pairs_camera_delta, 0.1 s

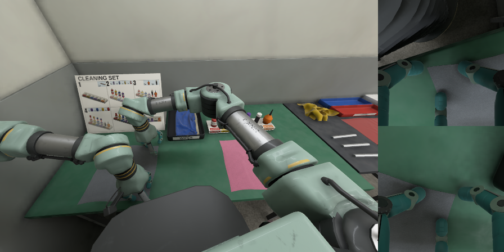R -173 99 613, 8 65 76, 98 9 -19, 52, tips 0 -32 148, 29 17 147, -30 18 147. L -165 249 454, 9 79 61, -96 22 -14, 52, tips 0 34 146, 30 -18 146, -29 -17 146. Base. Head -17 43. Camera 510, 0 -73 -68

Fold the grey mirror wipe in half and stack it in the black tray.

R: position x=+2 y=+4 z=+4 rotation rx=+0.1 ry=+0.4 rz=-0.4 grip=-15 thumb thumb_x=+0 thumb_y=+15 thumb_z=+0 index index_x=+0 index_y=+0 index_z=+0 middle middle_x=+8 middle_y=-6 middle_z=+1 | L: position x=+0 y=+3 z=+2 rotation rx=-0.3 ry=+0.3 rz=-0.2 grip=+1 thumb thumb_x=+0 thumb_y=+0 thumb_z=+0 index index_x=+0 index_y=+0 index_z=+0 middle middle_x=+0 middle_y=+0 middle_z=+0 | base forward=+0 left=+0 turn_left=+0.0 | head pan=-0.1 tilt=+0.0
